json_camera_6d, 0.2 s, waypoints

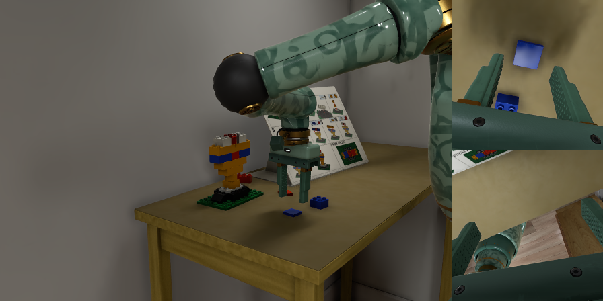R 534 -332 1341, 2 98 19, 81 -13 57, 110. L 154 101 948, 1 98 19, -67 -14 73, 51. Base. Camera 1134, -2 -98 -19
{"right": {"position": [0.534, -0.332, 1.341], "rotation": [-0.581, -0.145, 0.801, 0.814, -0.129, 0.567], "gripper": 0.110}, "left": {"position": [0.154, 0.101, 0.948], "rotation": [-0.745, 0.135, -0.654, -0.667, -0.138, 0.732], "gripper": 0.051}, "base": [0.000, 0.000, 0.000]}

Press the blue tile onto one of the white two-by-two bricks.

{"right": {"position": [0.534, -0.332, 1.341], "rotation": [-0.581, -0.145, 0.801, 0.814, -0.129, 0.567], "gripper": 0.110}, "left": {"position": [0.154, 0.104, 0.949], "rotation": [-0.744, 0.134, -0.654, -0.668, -0.139, 0.731], "gripper": 0.051}, "base": [0.000, 0.000, 0.000]}
